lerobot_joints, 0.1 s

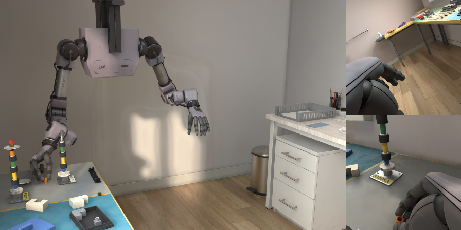R joints -6 13 95 -24 -54 103, 488 -425 781, 56 13 -82, 22 -97 0, 8, tips 14 34 125, 21 58 126, 5 56 125, -11 40 61, -27 38 56. L joints -23 27 130 20 -53 19, 402 307 861, 21 -17 -96, -97 4 -22, 96, tips 15 12 123, 26 -105 124, 5 -106 125, -16 -106 122, -40 -102 103. Torso joints 525. Base. Camera 2037 -574 1379, -88 41 -22, 42 91 0
{"right_j1.pos": -6.1, "right_j2.pos": 13.1, "right_j3.pos": 95.1, "right_j4.pos": -24.5, "right_j5.pos": -54.4, "right_j6.pos": 103.1, "right_grip.pos": 8, "right_thumb_x.pos": 14.5, "right_thumb_y.pos": 34.0, "right_thumb_z.pos": 124.7, "right_index_x.pos": 21.4, "right_index_y.pos": 57.9, "right_index_z.pos": 125.9, "right_middle_x.pos": 5.0, "right_middle_y.pos": 56.1, "right_middle_z.pos": 125.5, "right_ring_x.pos": -11.4, "right_ring_y.pos": 40.2, "right_ring_z.pos": 61.3, "right_little_x.pos": -27.2, "right_little_y.pos": 37.9, "right_little_z.pos": 55.6, "left_j1.pos": -23.4, "left_j2.pos": 27.4, "left_j3.pos": 130.2, "left_j4.pos": 20.3, "left_j5.pos": -52.7, "left_j6.pos": 18.7, "left_grip.pos": 100, "left_thumb_x.pos": 15.0, "left_thumb_y.pos": 12.0, "left_thumb_z.pos": 123.1, "left_index_x.pos": 25.9, "left_index_y.pos": -105.4, "left_index_z.pos": 124.4, "left_middle_x.pos": 5.0, "left_middle_y.pos": -106.2, "left_middle_z.pos": 125.3, "left_ring_x.pos": -16.1, "left_ring_y.pos": -106.3, "left_ring_z.pos": 121.7, "left_little_x.pos": -39.7, "left_little_y.pos": -102.0, "left_little_z.pos": 103.2, "t1.pos": 525.4, "forward.pos": 0.0, "left.pos": 0.0, "turn_left.pos": 0.0}

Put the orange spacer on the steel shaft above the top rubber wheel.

{"right_j1.pos": -6.6, "right_j2.pos": 14.7, "right_j3.pos": 99.5, "right_j4.pos": -21.1, "right_j5.pos": -57.2, "right_j6.pos": 99.9, "right_grip.pos": 0, "right_thumb_x.pos": 15.9, "right_thumb_y.pos": 39.3, "right_thumb_z.pos": 122.9, "right_index_x.pos": 21.4, "right_index_y.pos": 53.7, "right_index_z.pos": 124.7, "right_middle_x.pos": 5.0, "right_middle_y.pos": 54.3, "right_middle_z.pos": 124.8, "right_ring_x.pos": -11.3, "right_ring_y.pos": 40.2, "right_ring_z.pos": 61.8, "right_little_x.pos": -27.1, "right_little_y.pos": 37.9, "right_little_z.pos": 56.1, "left_j1.pos": -23.3, "left_j2.pos": 27.2, "left_j3.pos": 130.2, "left_j4.pos": 20.3, "left_j5.pos": -52.7, "left_j6.pos": 18.6, "left_grip.pos": 100, "left_thumb_x.pos": 15.0, "left_thumb_y.pos": 11.9, "left_thumb_z.pos": 123.1, "left_index_x.pos": 25.9, "left_index_y.pos": -105.4, "left_index_z.pos": 124.4, "left_middle_x.pos": 5.0, "left_middle_y.pos": -106.2, "left_middle_z.pos": 125.3, "left_ring_x.pos": -16.1, "left_ring_y.pos": -106.3, "left_ring_z.pos": 121.7, "left_little_x.pos": -39.7, "left_little_y.pos": -102.0, "left_little_z.pos": 103.2, "t1.pos": 525.5, "forward.pos": 0.0, "left.pos": 0.0, "turn_left.pos": 0.0}
